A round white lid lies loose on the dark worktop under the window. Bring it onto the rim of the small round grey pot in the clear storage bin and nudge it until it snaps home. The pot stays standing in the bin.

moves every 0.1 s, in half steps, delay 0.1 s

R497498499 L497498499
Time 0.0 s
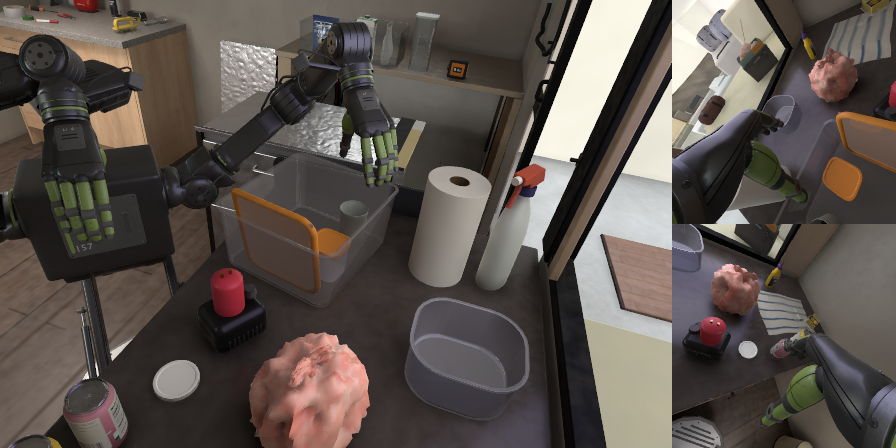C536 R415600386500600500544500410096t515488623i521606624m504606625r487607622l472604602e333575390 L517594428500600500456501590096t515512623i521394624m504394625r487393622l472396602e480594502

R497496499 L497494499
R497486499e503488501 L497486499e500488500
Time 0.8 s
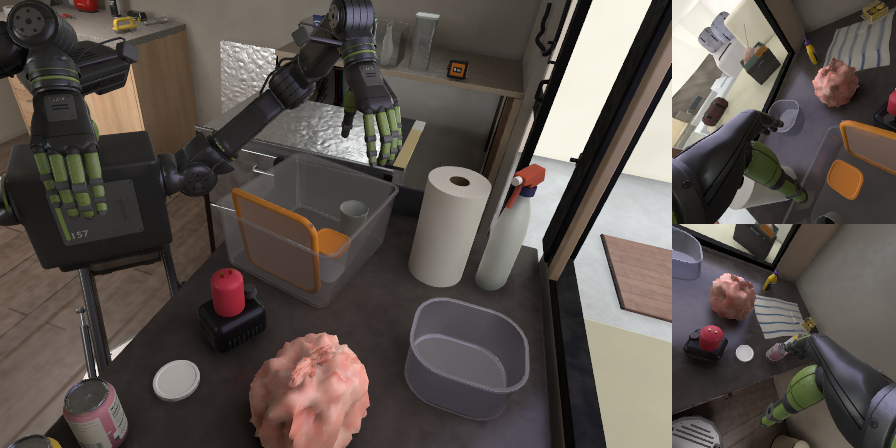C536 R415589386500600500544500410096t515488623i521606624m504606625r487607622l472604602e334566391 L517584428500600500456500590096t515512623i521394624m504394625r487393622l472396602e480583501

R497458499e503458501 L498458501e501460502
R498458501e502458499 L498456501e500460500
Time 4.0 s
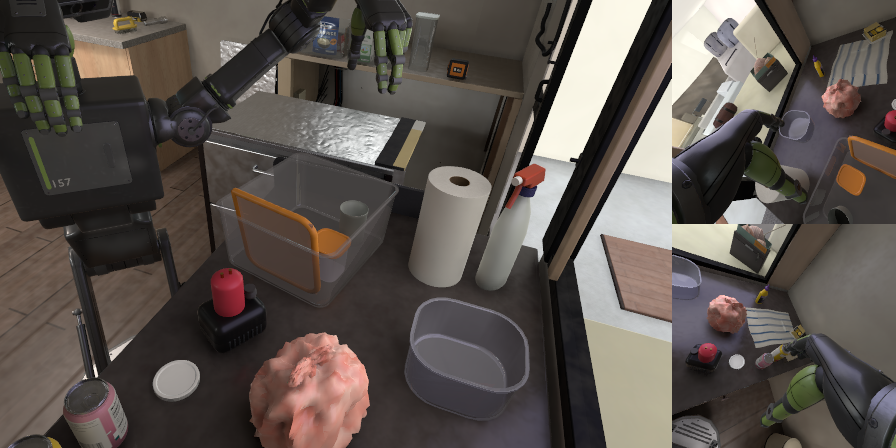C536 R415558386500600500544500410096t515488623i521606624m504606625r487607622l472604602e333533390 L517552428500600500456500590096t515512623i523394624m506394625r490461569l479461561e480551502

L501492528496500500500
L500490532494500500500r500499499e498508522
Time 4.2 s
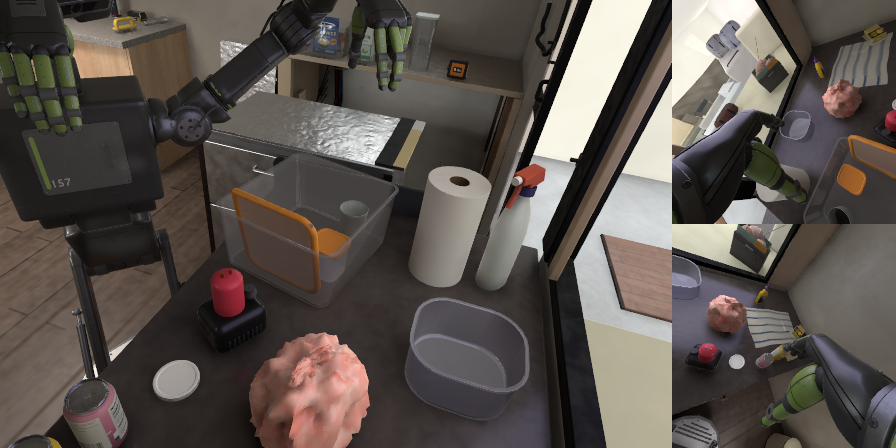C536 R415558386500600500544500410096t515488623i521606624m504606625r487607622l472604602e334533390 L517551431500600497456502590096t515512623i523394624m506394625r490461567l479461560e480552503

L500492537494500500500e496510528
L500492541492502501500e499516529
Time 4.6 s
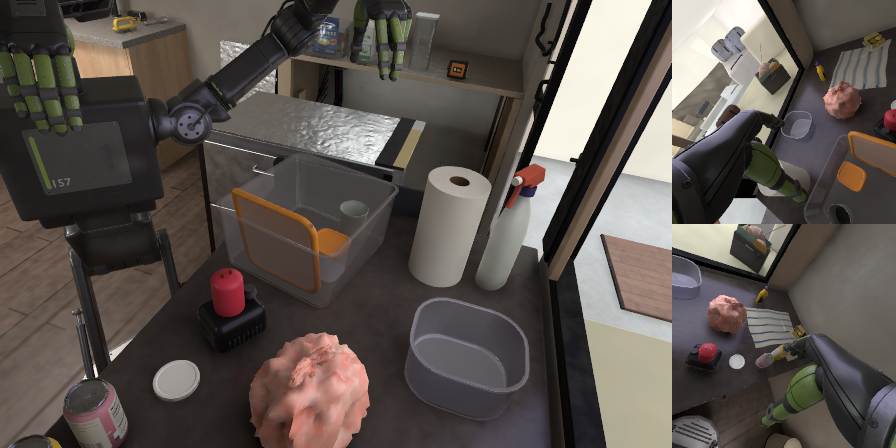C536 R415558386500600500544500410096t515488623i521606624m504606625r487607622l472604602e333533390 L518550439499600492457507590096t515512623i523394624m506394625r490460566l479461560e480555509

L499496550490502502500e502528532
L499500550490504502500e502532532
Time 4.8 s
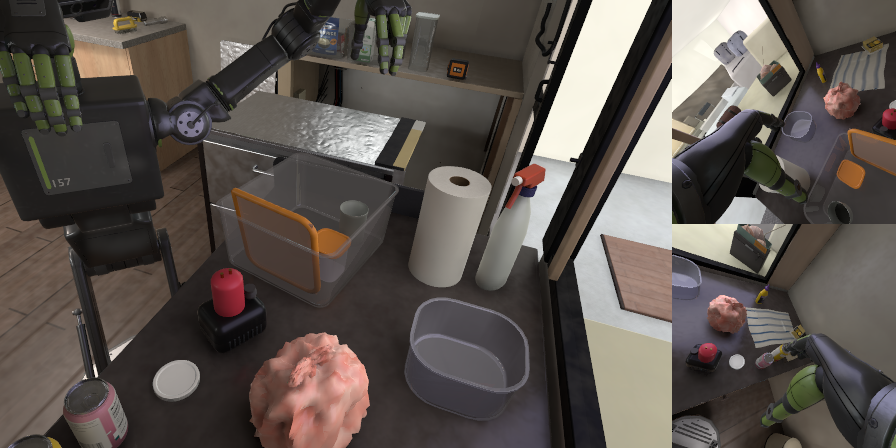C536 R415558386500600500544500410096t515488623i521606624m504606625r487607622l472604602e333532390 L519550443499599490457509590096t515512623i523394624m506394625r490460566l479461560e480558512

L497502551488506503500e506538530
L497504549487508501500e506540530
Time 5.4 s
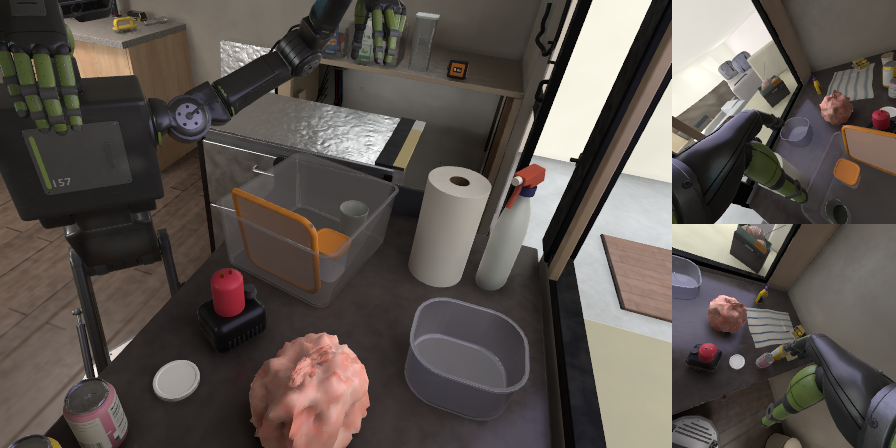C536 R415558386500600500544500410096t515488623i521606624m504606625r487607622l472604602e333532390 L519552460496597474464523591096t515512623i523394624m506394625r490460566l479461560e482571522

L490514528487516499500e514550507
L488514522486518497500e516550502
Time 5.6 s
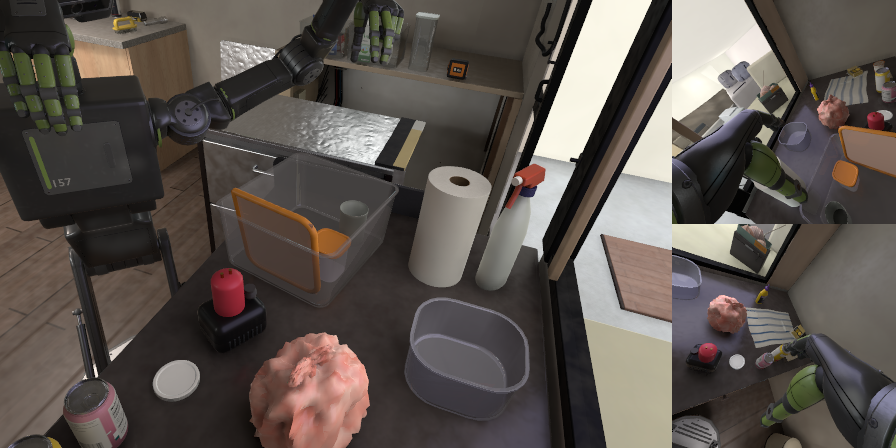C536 R415557386500600500544500410096t515488623i521606624m504606625r487607622l472604602e333533390 L518554463494595469469528591096t515512623i523394624m506394625r490460566l479461560e483576524

L485512517485520495500e519548494
L484510509484522494500e520544490
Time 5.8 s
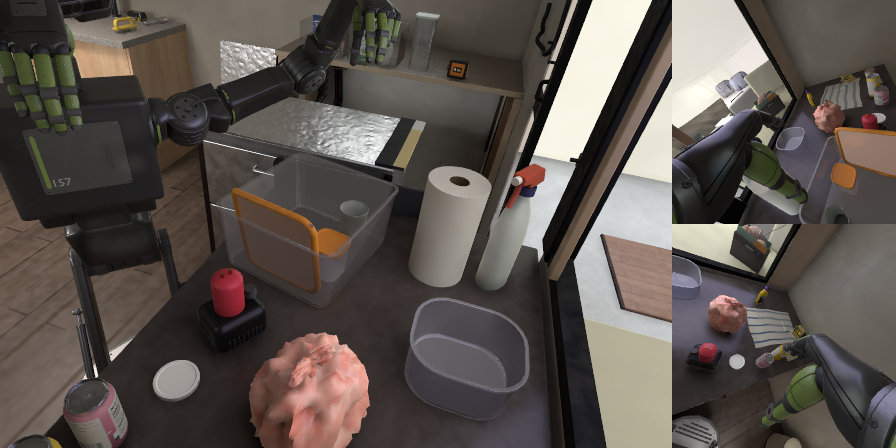C536 R415557386500600500544500410096t515488623i521606624m504606625r487607622l472604602e333533390 L517555465493593464476534591096t515512623i523394624m506394625r490460566l479461560e485582524

L482506503485524491500e522542480
L478502498486524488500e522538476
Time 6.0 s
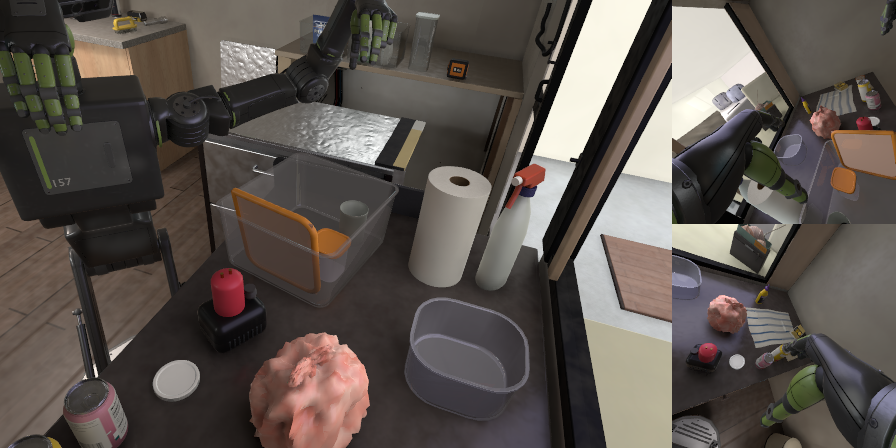C536 R415557386500600500544500410096t515488623i521606624m504606625r487607622l472604602e333532390 L515557466493591459485540590096t515512623i523394624m506394625r490460566l479461560e487587523

L474498494486526488500e523534471
L471492488488526486500e521524467
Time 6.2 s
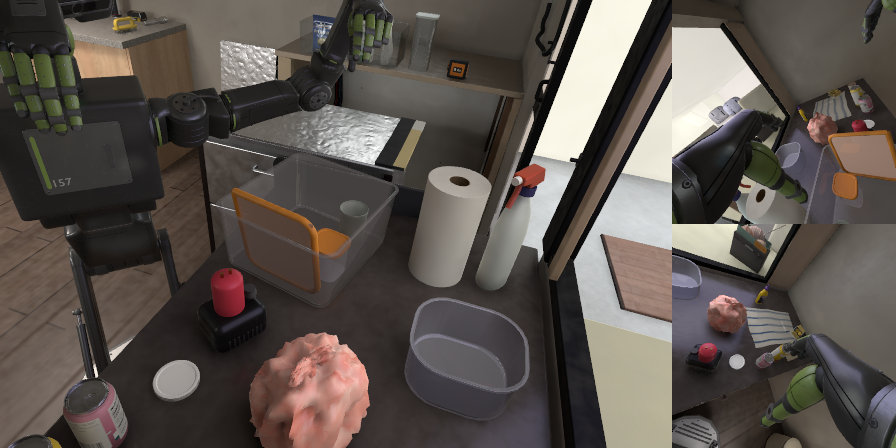C536 R415558386500600500544500410096t515488623i521606624m504606625r487607622l472604602e333533390 L513557466493589455495545589096t515512623i523394624m506394625r490460566l479461560e489591521

L468488481488526486500e521518463
L464484470490522487500e520512459
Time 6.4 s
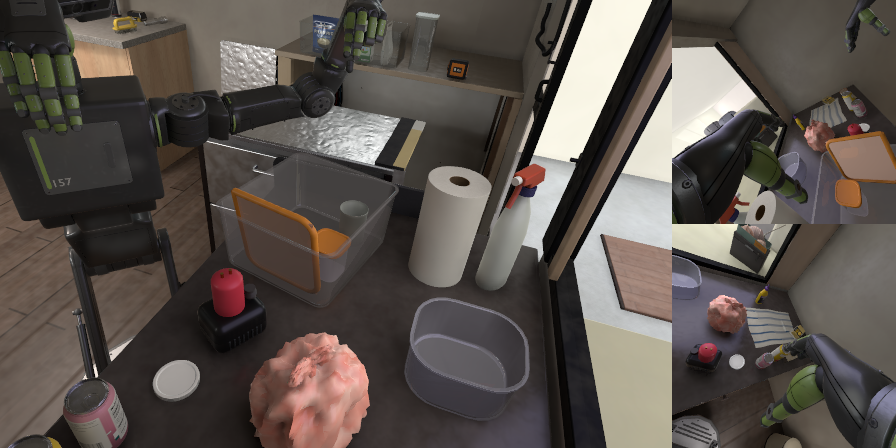C536 R415557386500600500544500410096t515488623i521606624m504606625r487607622l472604602e333533390 L511556465493587452503548587096t515512623i523394624m506394625r490460566l479461560e491594517

L457482453492520492500e518504456
Re504496498 L447480431499514503500e518496456
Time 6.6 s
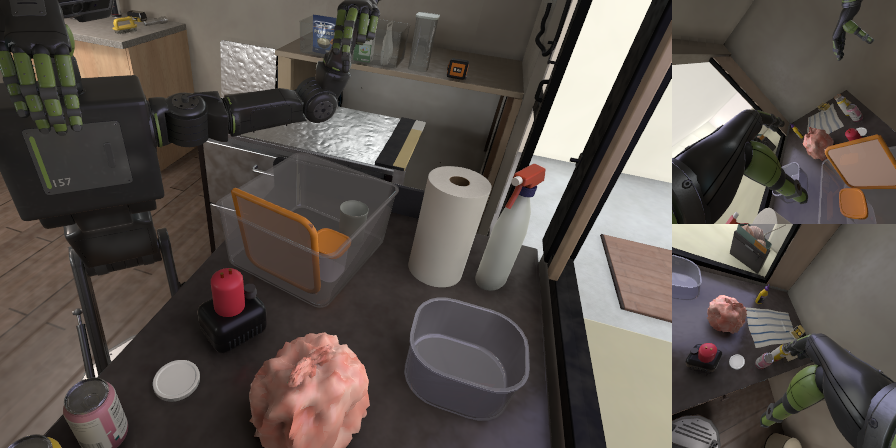C536 R415557386500600500544500410096t515488623i521606624m504606625r487607622l472604602e333532390 L507555460493586449515552584096t515512623i523394624m506394625r490460566l479461560e494595513

Re504502500 L443486411506506515500e514492462
L441496401511500526500e507490471
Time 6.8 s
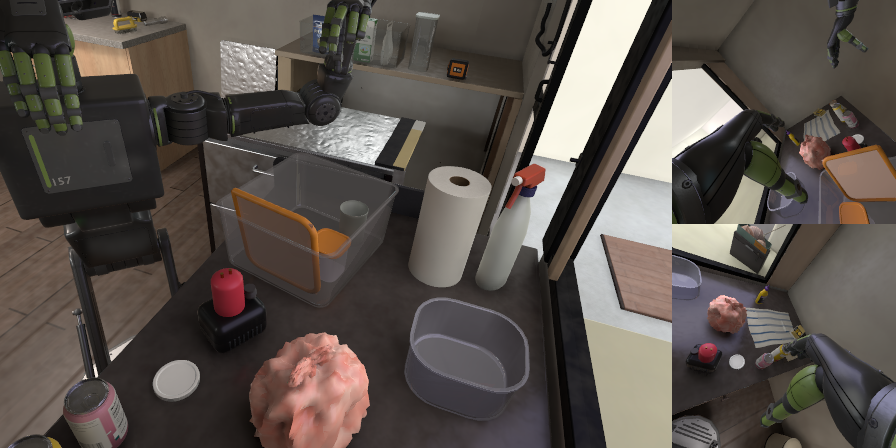C536 R415557386500600500544500410096t515488623i521606624m504606625r487607622l472604602e333532390 L503554455490585449518552584096t515512623i523394624m506394625r490460566l479461560e496595508

L441508401514496533500e505494481
L441518405515494537500e502494488
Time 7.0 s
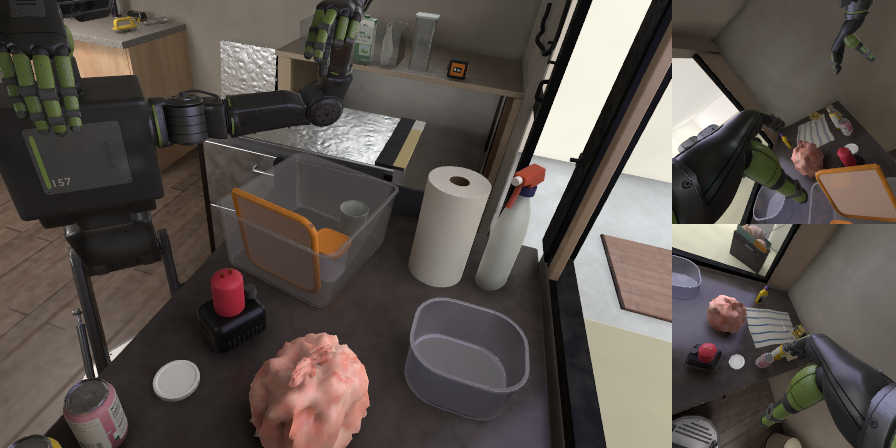C536 R415558386500600500544500410096t515488623i521606624m504606625r487607622l472604602e333532390 L495554441479586454512549586096t515512623i523394624m506394625r490460566l479461560e497594504

L441524410518494538500e501492491
L439530417518494538500e502496490
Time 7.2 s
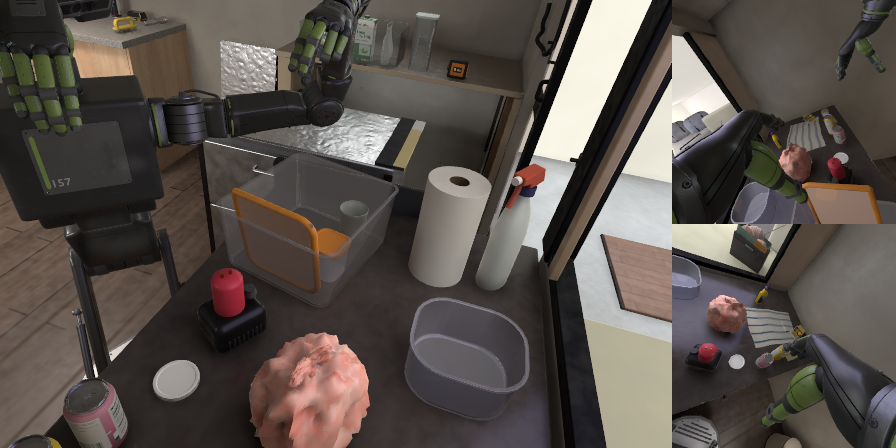C536 R415558386500600500544500410096t515488623i521606624m504606625r487607622l472604602e333533390 L489556431469586459503544590096t515512623i523394624m506394625r490460566l479461560e498593502

L440534423519492535500e502498490
L440538430519492535500e502498490
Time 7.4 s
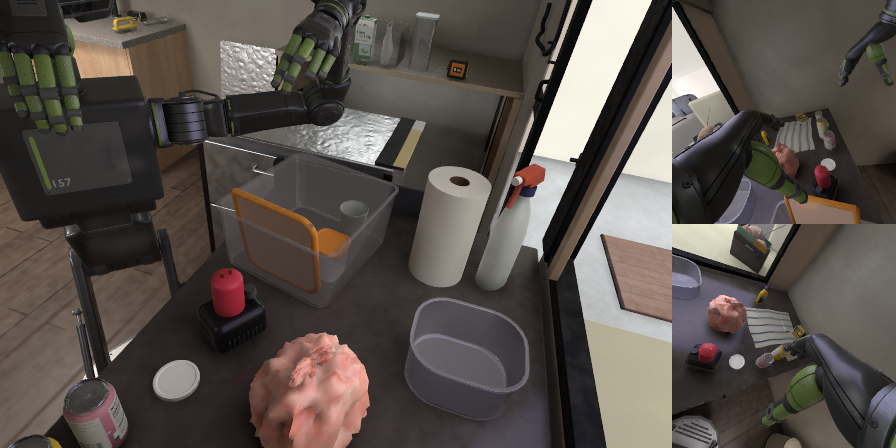C536 R415558386500600500544500410096t515488623i521606624m504606625r487607622l472604602e334533390 L484558425460584463498540592096t515512623i523394624m506394625r490460566l479461560e498592501

L440538438518494534500e501498493
L443538446520494533500e501492491
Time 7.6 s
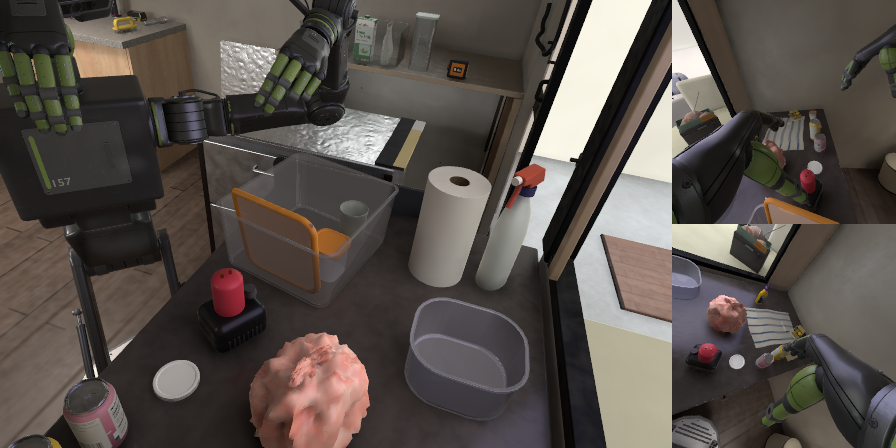C536 R415557386500600500544500410096t515488623i521606624m504606625r487607622l472604602e334532390 L477563417450581468490532594096t515512623i523394624m506394625r490460566l479461560e498592499

L446538453519494531500e501492491
L446538460519492529500e501498493
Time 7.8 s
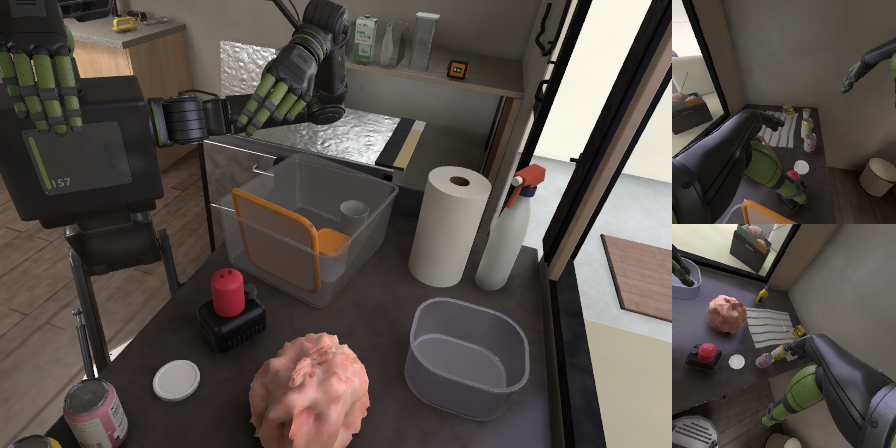C536 R415558386500600500544500410096t515488623i521606624m504606625r487607622l472604602e334533390 L470568410439575474484520597096t515512623i523394624m506394625r490460566l479461560e499591498

L451536466518492527500e500496496
L455534471517494525500e500494496
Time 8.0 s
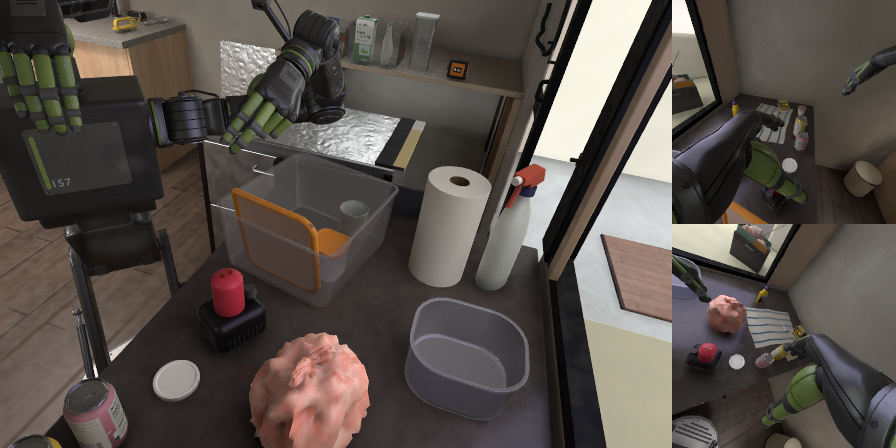C536 R415558386500600500544500410096t515488623i521606624m504606625r487607622l472604602e334533390 L465571406434571477481514597096t515512623i523394624m506394625r490460566l479461560e499591497

L458532476516494522500e500496496
L462530481517494519500e500496496
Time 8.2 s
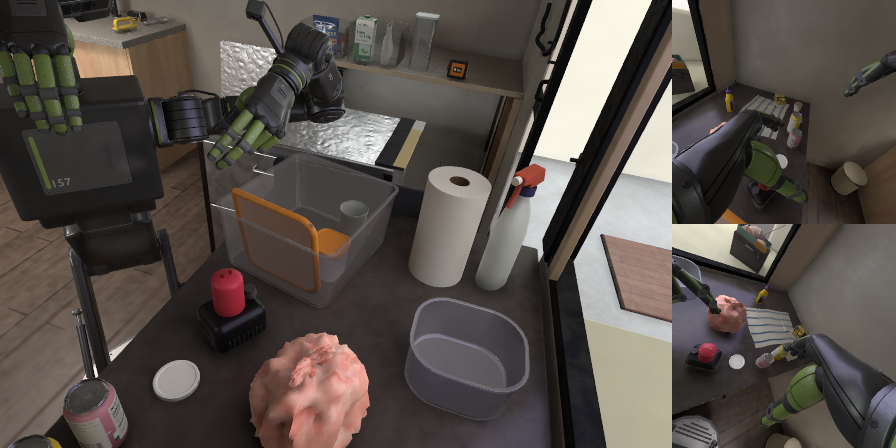C536 R415558386500600500544500410096t515488623i521606624m504606625r487607622l472604602e334532390 L461574403427566479477506597096t515512623i523394624m506394625r490460566l479461560e499590497

L468526485514494518500e500498496
L471520488511496515500e499494498
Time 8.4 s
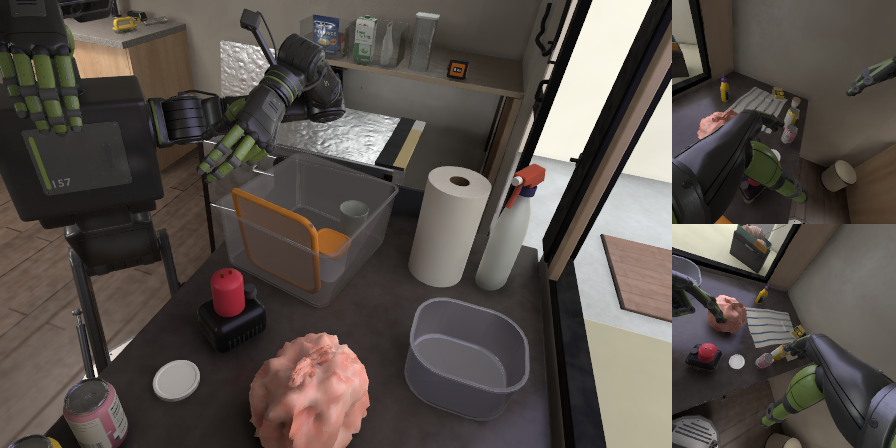C536 R415558386500600500544500410096t515488623i521606624m504606625r487607622l472604602e334533390 L457578401423561482475498597096t515512623i523394624m506394625r490460566l479461560e499589496

L475518491510496513500
L480514493508496510500
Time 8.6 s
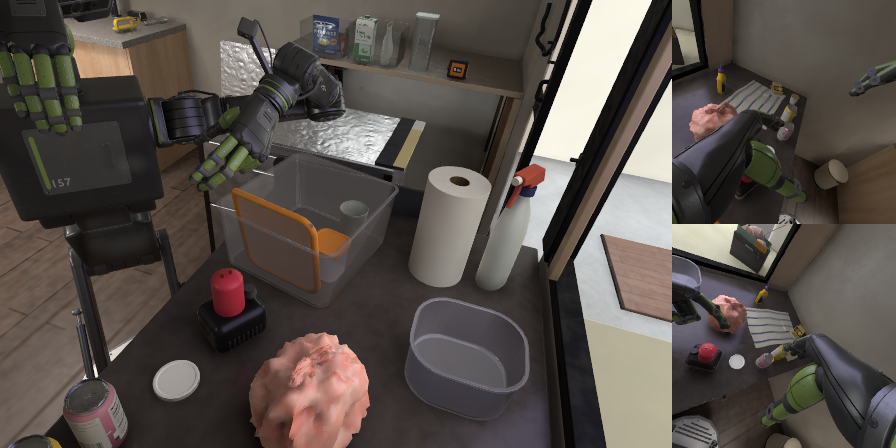C536 R415558386500600500544500410096t515488623i521606624m504606625r487607622l472604602e334532390 L454580399420557483474492596096t515512623i523394624m506394625r490460566l479461560e499589496

L485512495508498508500
L488506498
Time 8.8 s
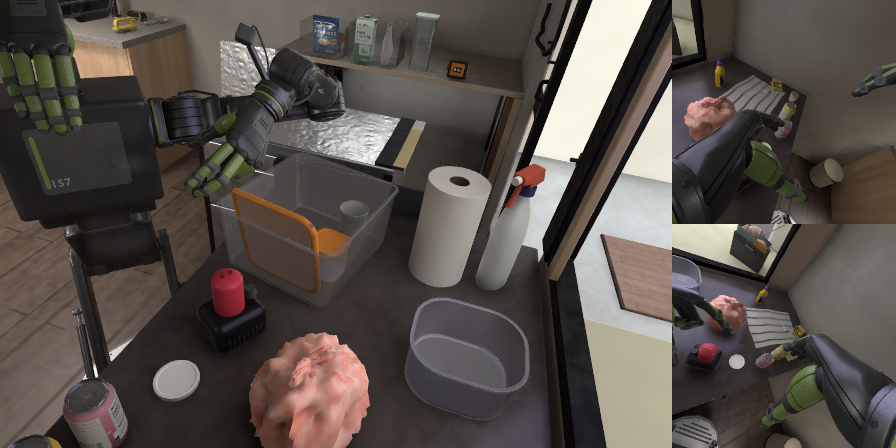C536 R415558386500600500544500410096t515488623i521606624m504606625r487607622l472604602e334533390 L452582398417554484473488596096t515512623i523394624m506394625r490460566l479461560e499589495

L493502499501500502500
hold
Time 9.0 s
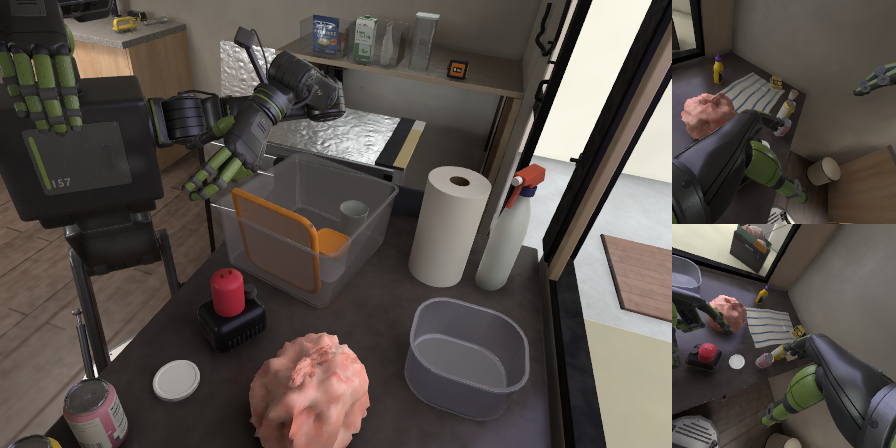C536 R415558386500600500544500410096t515488623i521606624m504606625r487607622l472604602e334533390 L451583398416553485473485595096t515512623i523394624m506394625r490460566l479461560e499589495

L496498502
hold
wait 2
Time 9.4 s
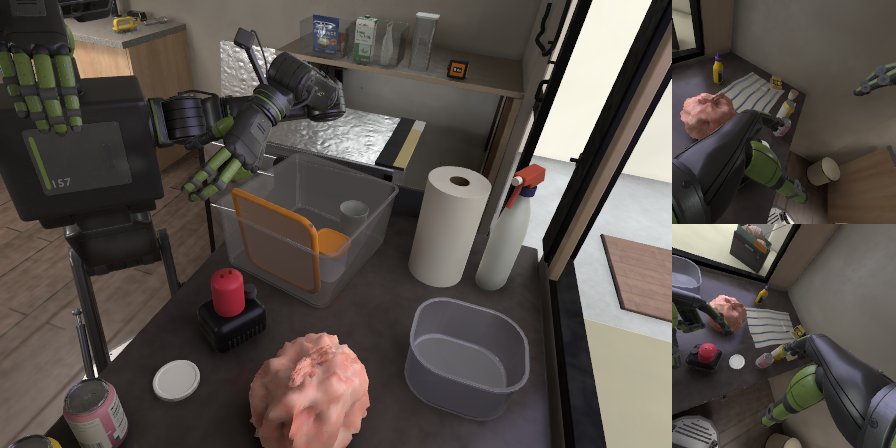C536 R415558386500600500544500410096t515488623i521606624m504606625r487607622l472604602e334533390 L451583398416552485473485595096t515512623i523394624m506394625r490460566l479461560e499589495

hold
L494496502
L494494502
hold
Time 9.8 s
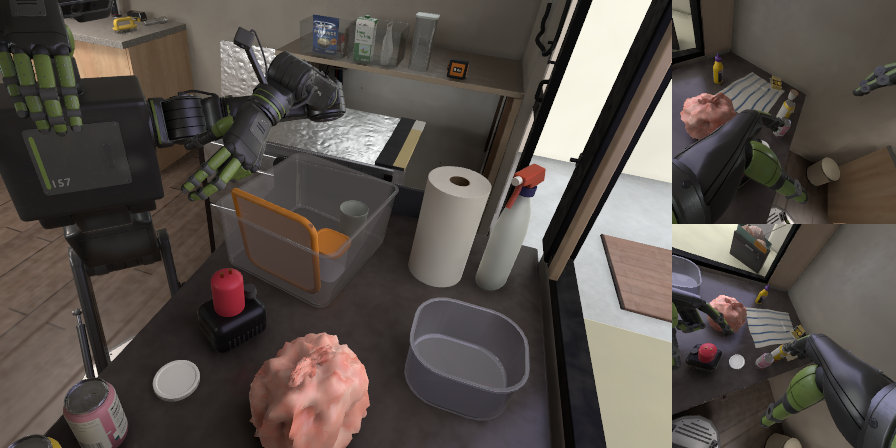C536 R415558386500600500544500410096t515488623i521606624m504606625r487607622l472604602e334533390 L450583398416552485473485595096t515512623i523394624m506394625r490460566l479461560e499589495

hold
L495510487502496495500
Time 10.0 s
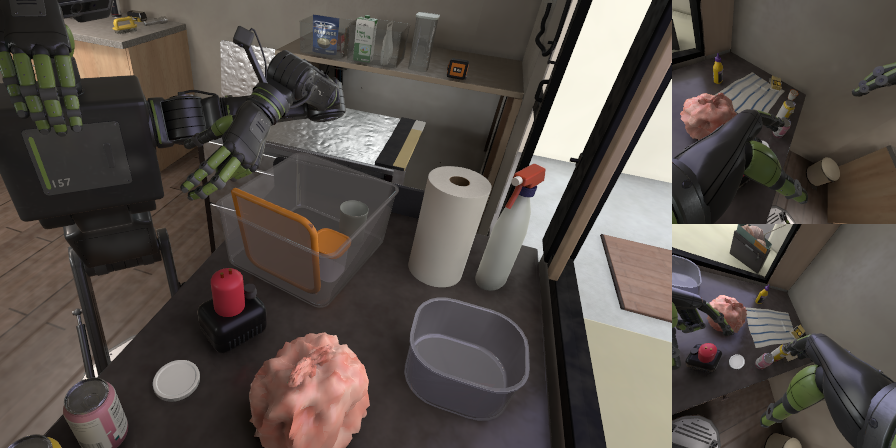C536 R415558386500600500544500410096t515488623i521606624m504606625r487607622l472604602e334533390 L450583398416552485473485595096t515512623i523394624m506394625r490460566l479461560e499589495

L491524469505494487500
L489538453507494480500
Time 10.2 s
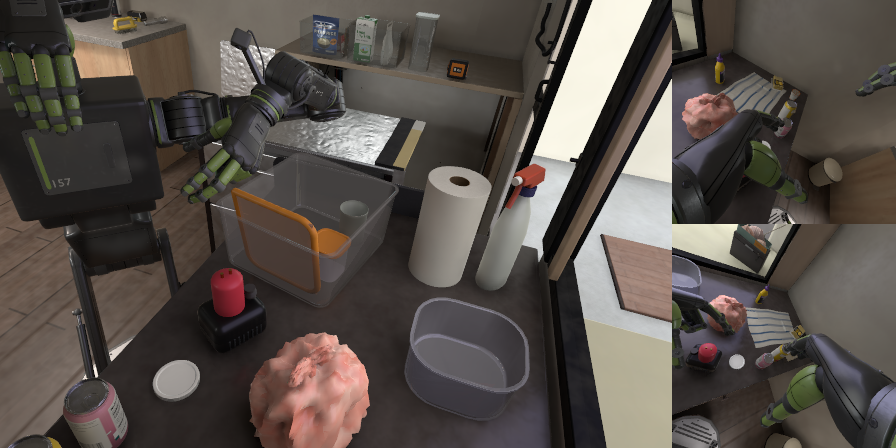C536 R415558386500600500544500410096t515488623i521606624m504606625r487607622l472604602e334533390 L450585396418555484471485595096t515512623i523394624m506394625r490460566l479461560e499588494

L488550440509492475500
L487562432510488472500e498468438
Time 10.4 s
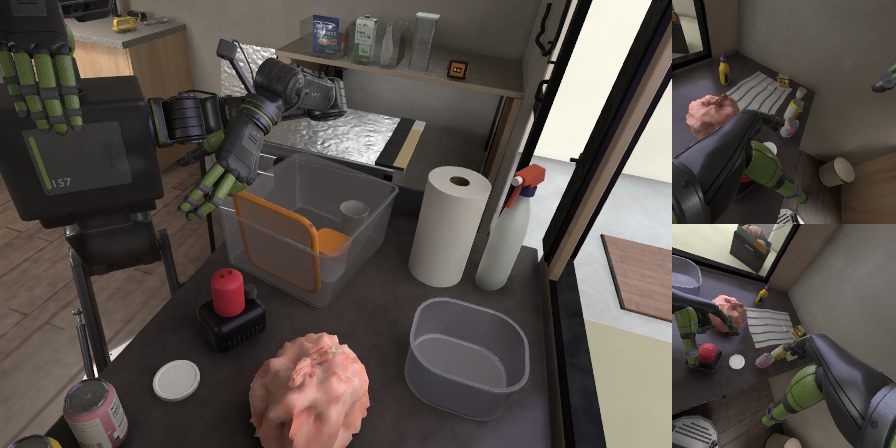C536 R415558386500600500544500410096t515488623i521606624m504606625r487607622l472604602e334533390 L450590390423562484468484593096t515512623i523394624m506394625r490460566l479461560e499586490

L485568428510486468500e494462433
L483574433510486468500e491468426
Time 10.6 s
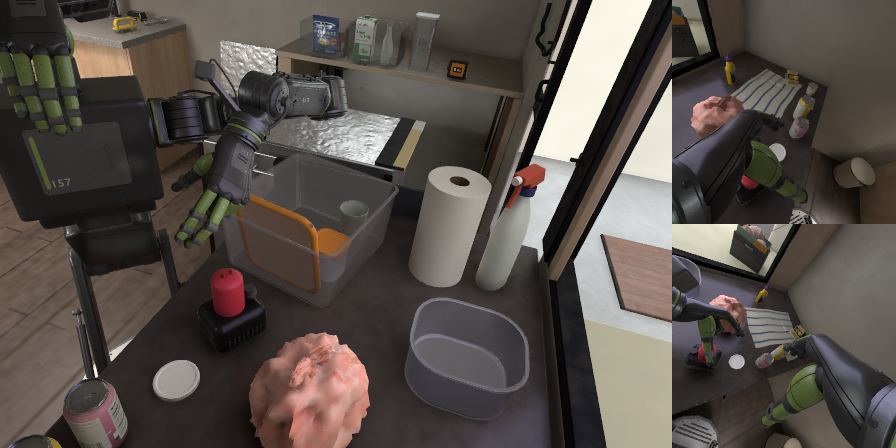C536 R415558386500600500544500410096t515488623i521606624m504606625r487607622l472604602e334533390 L449597383431570484462484591096t515512623i523394624m506394625r490460566l479461560e499583483

L483580438510486468500e487472421
L482584442510484468500e481472419
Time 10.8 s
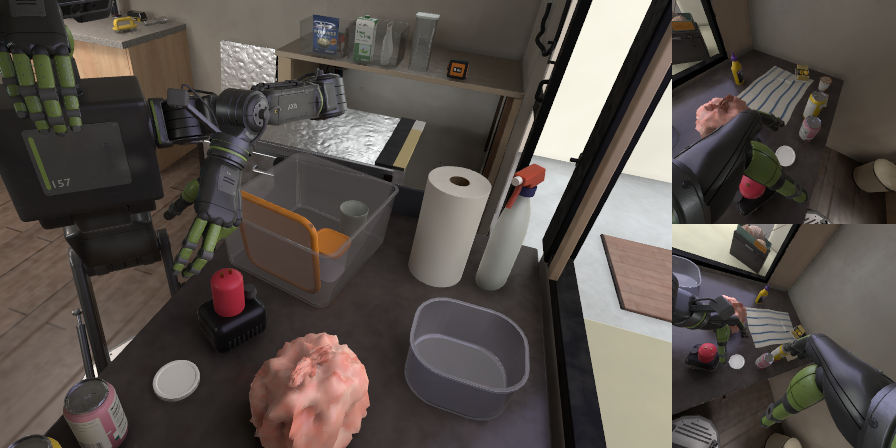C536 R415558386500600500544500410096t515488623i521606624m504606625r487607622l472604602e334533390 L448606375440579484456485589096t515512623i523394624m506394625r490460566l479461560e499580475

L482588447512484467500e475474413
L482590456512484467500
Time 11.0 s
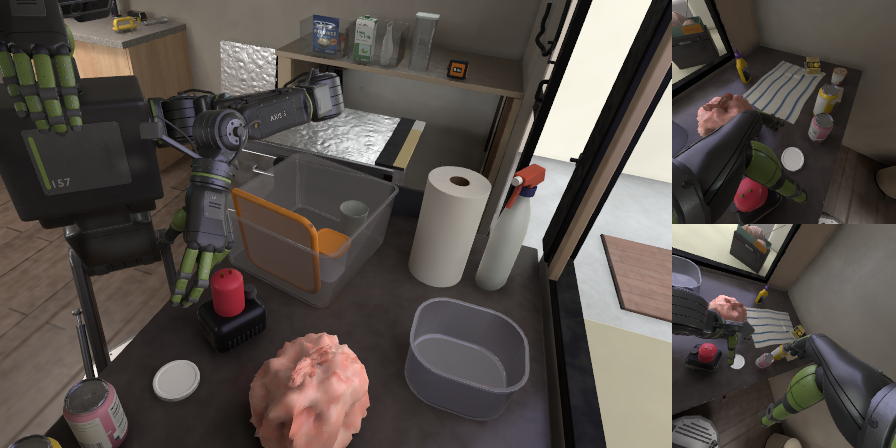C536 R415558386500600500544500410096t515488623i521606624m504606625r487607622l472604602e334532390 L447616369451586485450486585096t515512623i523394624m506394625r490460566l479461560e497577466

L481590460512484467500
L484588466510482468500
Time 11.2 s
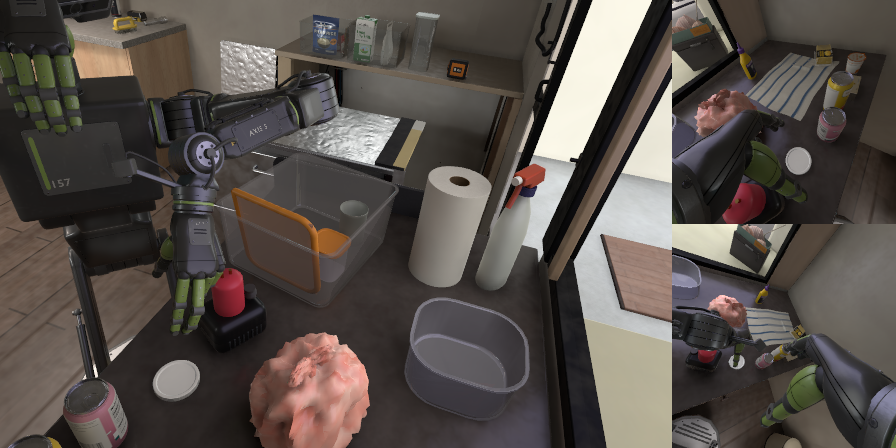C536 R415558386500600500544500410096t515488623i521606624m504606625r487607622l472604602e334533390 L446624366459590487445488583096t515512623i523394624m506394625r490460566l479461560e494574456

L484586472510482468500e453498407
L484582478511482469500e448500411
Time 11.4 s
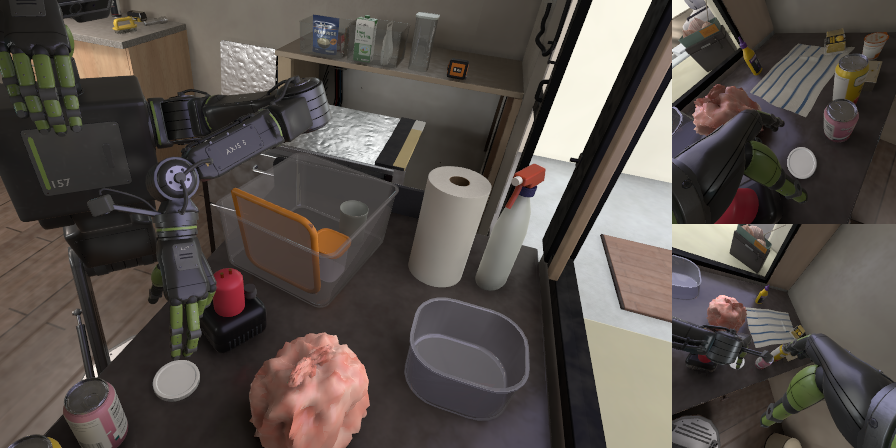C536 R415558386500600500544500410096t515488623i521606624m504606625r487607622l472604602e334532390 L445634362471595489439491578096t515512623i523394624m506394625r490460566l479461560e490574447

L485576485511484469500e443508415
L487568490510486472500e445514425
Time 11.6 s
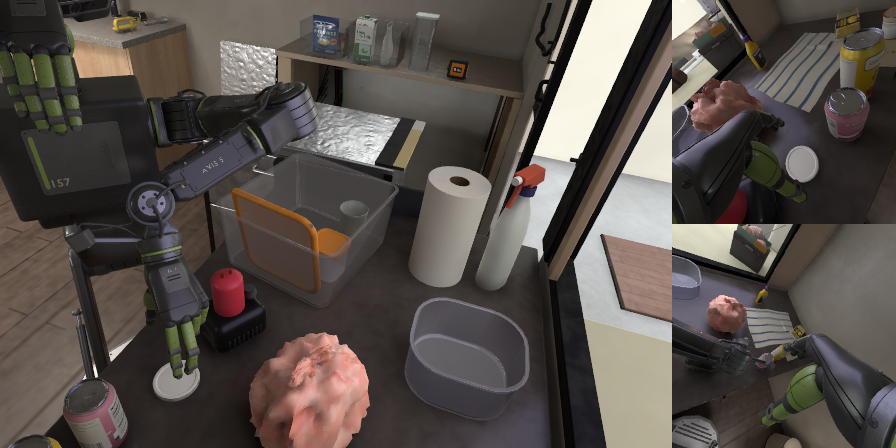C536 R415558386500600500544500410096t515488623i521606624m504606625r487607622l472604602e334532390 L444645359486599493432496573096t515512623i523394624m506394625r490460566l479461560e484574437

L489558494510488476500
L493548499506490484500
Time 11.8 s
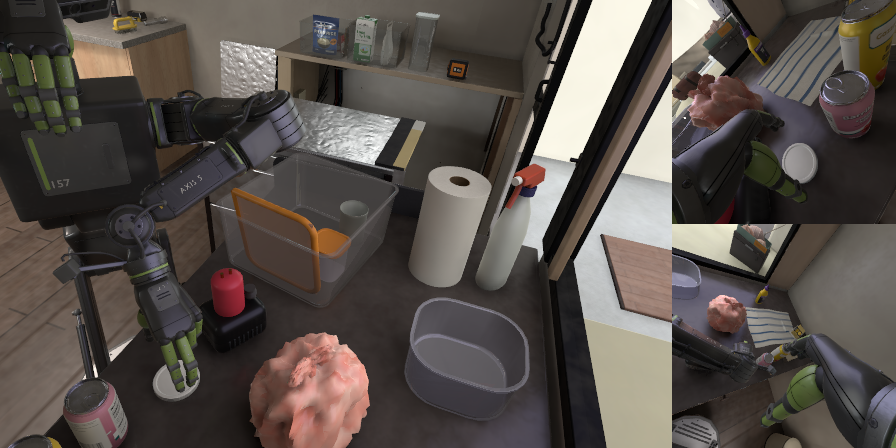C536 R415558386500600500544500410096t515488623i521606624m504606625r487607622l472604602e334533391 L443652358496600496428500569096t515512623i523394624m506394625r490460566l479461560e478575429

L496540502503494492500
L499520503
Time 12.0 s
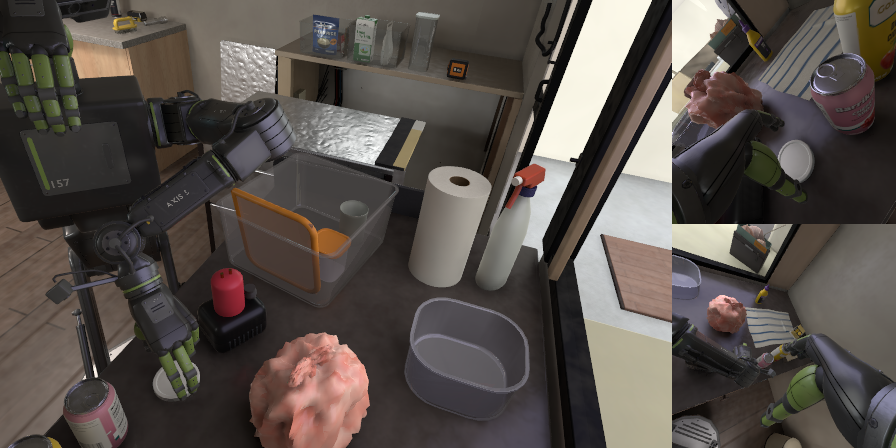C536 R415558386500600500544500410096t515488623i521606624m504606625r487607622l472604602e334532391 L443658358501600498426502567096t515512623i523394624m506394625r490460566l479461560e475578424

L501506502
hold
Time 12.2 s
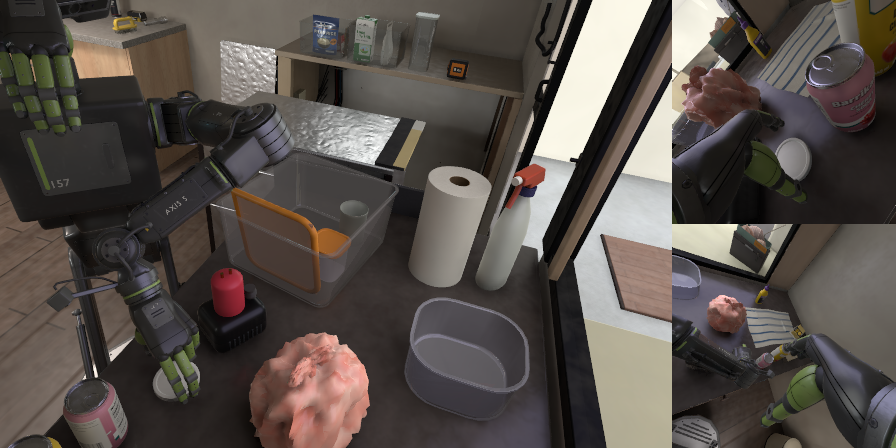C536 R415558386500600500544500410096t515488623i521606624m504606625r487607622l472604602e334532391 L443660358501600499425502567096t515512623i523394624m506394625r490460566l479461560e474579423

hold
hold
hold
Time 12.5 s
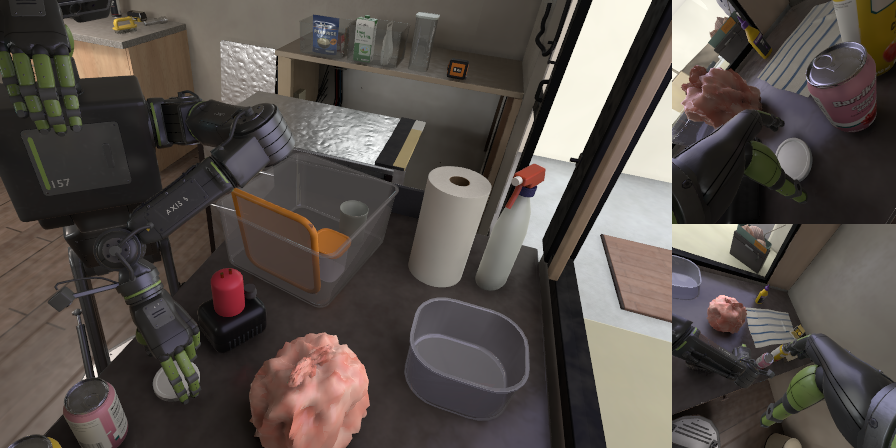C536 R415558386500600500544500410096t515488623i521606624m504606625r487607622l472604602e334532391 L443660358501600499425502567096t515512623i523394624m506394625r490460566l479461560e474580423

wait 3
L501498502499500498500t500499500i500501500m500501500
L503504503
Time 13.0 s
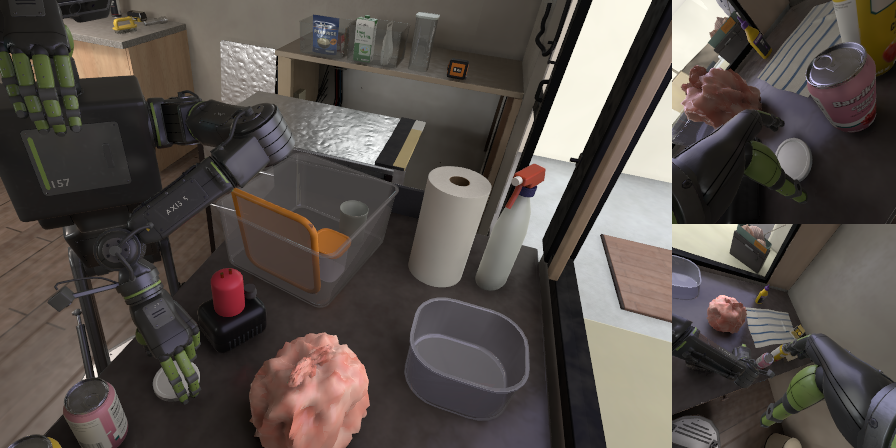C536 R415558386500600500544500410096t515488623i521606624m504606625r487607622l472604602e334532390 L443660358501600499425502567096t515512623i523394624m506394625r490460566l479461560e474580423

L503508503t500498500i500503501
L503510503t500498501i501501501m500502500
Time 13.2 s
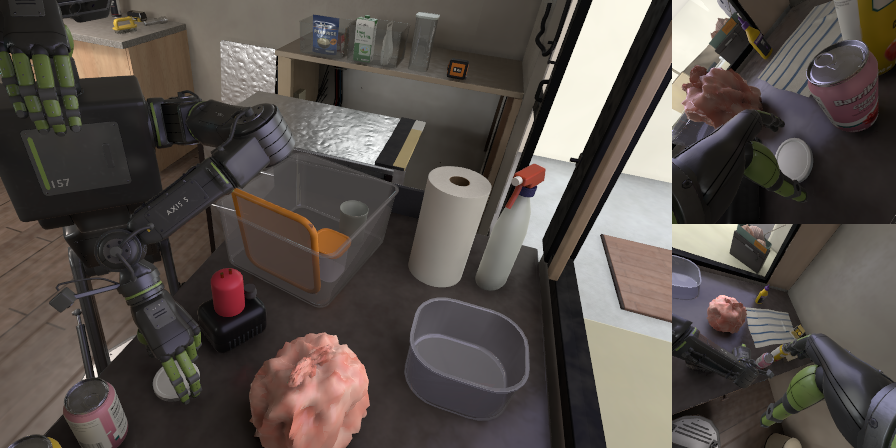C536 R415558386500600500544500410096t515488623i521606624m504606625r487607622l472604602e334532390 L444660358502600498425503567096t515511623i523396624m506394625r490460566l479461560e474580423

L503508503t500497501i501503501m501500500
L503508503m500503500
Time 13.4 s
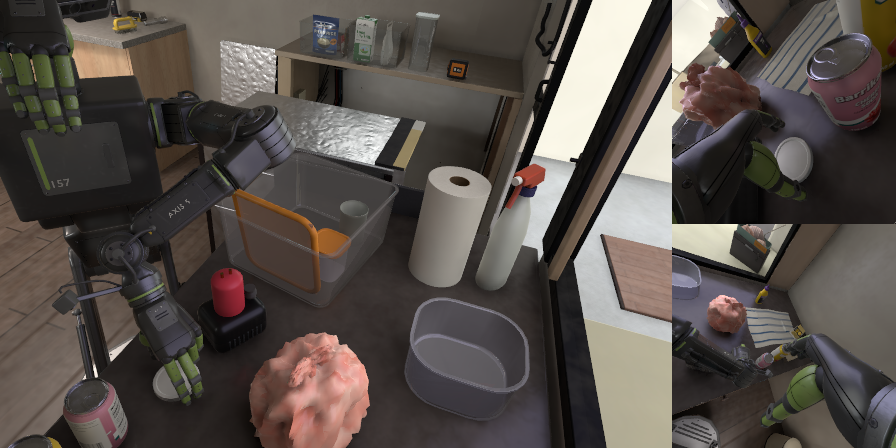C536 R415558386500600500544500410096t515488623i521606624m504606625r487607622l472604602e334532390 L444661358502600499425503567096t515510623i523396625m506395625r490460566l479461560e474581423

L502508504t500497501m500504500
L501508502t500495501i500497499m500502500r500500499l500500499
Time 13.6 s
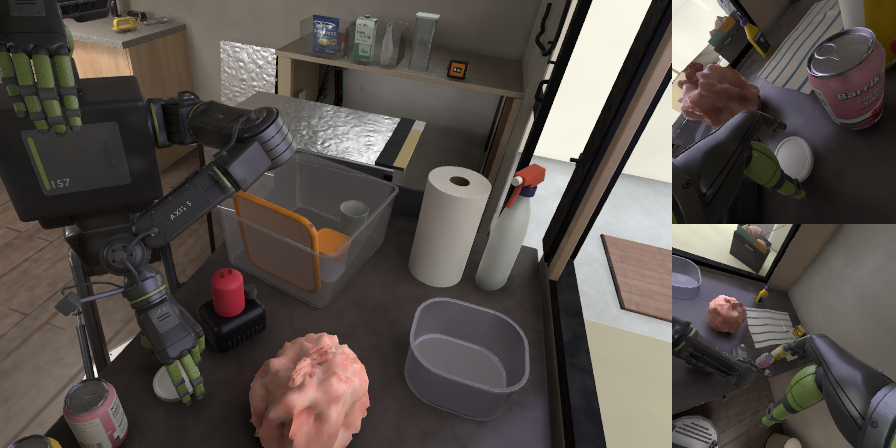C536 R415558386500600500544500410096t515488623i521606624m504606625r487607622l472604602e334532390 L445663358502600498425503567094t515508624i524402627m506397625r490460566l479461560e475581423

L499510503t500499500m500502500
L499510503t500499500i500494498
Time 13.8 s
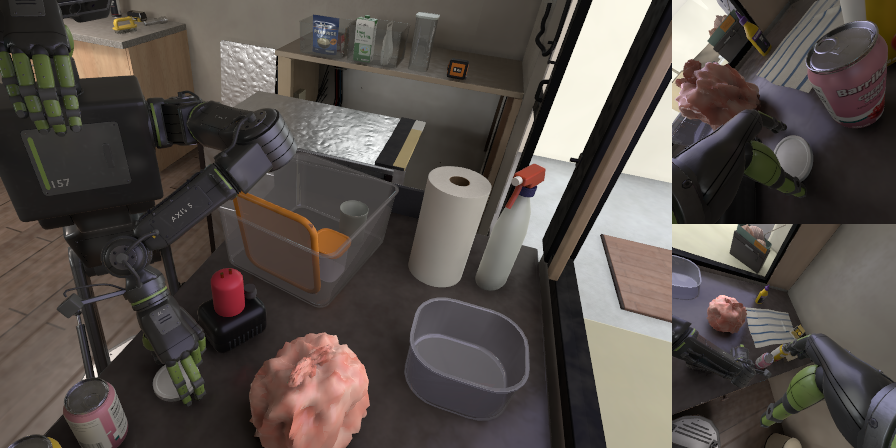C536 R415558386500600500544500410096t515488623i521606624m504606625r487607622l472604602e334532391 L445664358502600498425502567090t515505625i524403627m506398625r490460566l479461560e475582423

L498510501499502498500t500495501i500498499m500504500r500500499l500499499
L498508501t500501500i500498499m500501500r500500501l500500501
